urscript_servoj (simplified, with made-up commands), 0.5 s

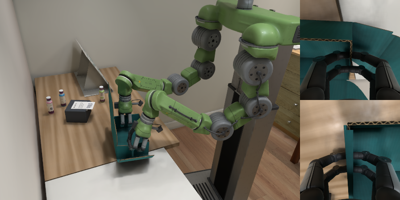R joints -13 -2 57 57 125 142 48, 525 -97 25, 4 1 -100, 1 100 1, 5, tips 18 -10 129, 18 11 127, -18 11 127, -18 -11 128. L joints -12 -17 53 86 133 123 58, 526 124 53, 39 -1 -92, 0 100 -1, 0, tips 18 8 130, 18 -6 130, -18 -6 127, -18 5 127. Torso joints 664. Base. Camera 671 935 773, -23 -84 -50, -97 25 2
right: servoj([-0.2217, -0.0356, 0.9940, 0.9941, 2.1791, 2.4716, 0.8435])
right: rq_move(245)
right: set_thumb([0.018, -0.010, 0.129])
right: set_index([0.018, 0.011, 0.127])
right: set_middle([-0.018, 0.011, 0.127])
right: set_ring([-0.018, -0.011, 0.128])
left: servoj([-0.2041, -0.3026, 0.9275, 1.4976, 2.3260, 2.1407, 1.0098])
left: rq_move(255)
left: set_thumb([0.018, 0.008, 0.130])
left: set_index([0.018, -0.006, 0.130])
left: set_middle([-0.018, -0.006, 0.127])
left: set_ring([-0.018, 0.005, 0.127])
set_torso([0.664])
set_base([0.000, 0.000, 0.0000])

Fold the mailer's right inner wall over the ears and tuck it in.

right: servoj([-0.2482, -0.0077, 0.9519, 0.9711, 2.1498, 2.4378, 0.8799])
right: rq_move(255)
right: set_thumb([0.018, 0.002, 0.121])
right: set_index([0.018, -0.008, 0.113])
right: set_middle([-0.018, -0.009, 0.113])
right: set_ring([-0.018, 0.010, 0.114])
left: servoj([-0.2008, -0.2873, 0.8998, 1.4737, 2.3418, 2.1181, 1.0213])
left: set_thumb([0.018, -0.004, 0.121])
left: set_index([0.018, 0.013, 0.116])
left: set_middle([-0.018, 0.012, 0.117])
left: set_ring([-0.018, -0.012, 0.116])
set_torso([0.662])
set_base([0.000, 0.000, -0.0004])
